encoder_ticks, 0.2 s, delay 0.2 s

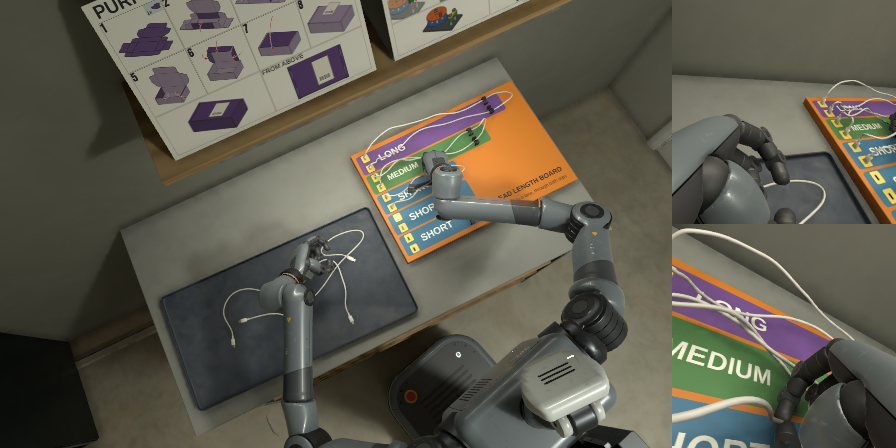R joints 33 56 -48 99 25 -77 85, 623 -310 25, -1 1 -100, 80 -60 -1, 0, tips 18 38 108, 24 50 109, 6 44 67, -13 42 59. L joints 37 49 -35 97 90 -55 34, 599 78 114, -35 -68 -64, -93 32 18, 9, tips 17 -28 107, 26 -65 109, 6 -44 75, -13 -40 67. Torso joints 649. Base. Camera 286 218 1508, 25 -14 -96, -63 -77 -5
2423,2686,1497,3176,2337,1168,3021,0,18,38,108,24,50,109,6,44,67,-13,42,59,2466,2603,1651,3153,3072,1424,2437,9,17,-28,107,26,-65,109,6,-44,75,-13,-40,67,649,0,0,2048

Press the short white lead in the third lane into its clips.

2440,2663,1489,3158,2332,1160,3022,0,18,41,107,24,49,107,6,44,68,-13,42,60,2465,2603,1651,3153,3072,1424,2438,9,17,-28,107,25,-65,109,6,-44,75,-13,-40,67,649,0,0,2048
